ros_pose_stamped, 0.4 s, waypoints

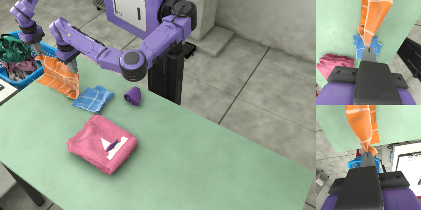R 443 -304 960, 0 0 -100, 99 14 0, 2. L 411 -83 960, 0 0 -100, -99 -15 0, 2. Base. Camera 878 828 1835, -48 -43 -76, -66 75 0
right_pose: {position: {x: 0.4432, y: -0.3038, z: 0.9596}, orientation: {x: -0.654, y: -0.757, z: 0.000, w: 0.002}}
right_gripper: {position: 0.0019}
left_pose: {position: {x: 0.4110, y: -0.0831, z: 0.9598}, orientation: {x: 0.760, y: -0.650, z: 0.000, w: 0.002}}
left_gripper: {position: 0.0019}
base: {forward: 0.0000, left: 0.0000, turn_left: 0.000}

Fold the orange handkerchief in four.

right_pose: {position: {x: 0.4187, y: -0.3099, z: 0.9359}, orientation: {x: -0.654, y: -0.756, z: 0.000, w: 0.002}}
right_gripper: {position: 0.0000}
left_pose: {position: {x: 0.3855, y: -0.0881, z: 0.9368}, orientation: {x: 0.760, y: -0.650, z: 0.000, w: 0.000}}
left_gripper: {position: 0.0012}
base: {forward: -0.0001, left: 0.0000, turn_left: 0.000}
